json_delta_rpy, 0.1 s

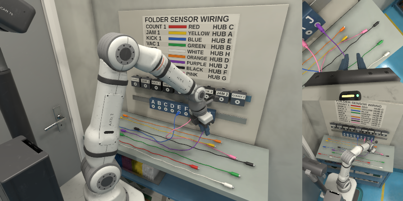R 513 -198 156, 30 -17 -94, -50 -87 -1, 24. Base. Camera -228 -434 671, 73 53 -43, 58 -82 -3

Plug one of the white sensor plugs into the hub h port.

{"arm": {"position": {"x": -15.4, "y": -5.7, "z": -4.0}, "rotation": {"roll": 0.0, "pitch": -0.1, "yaw": -3.9}}}
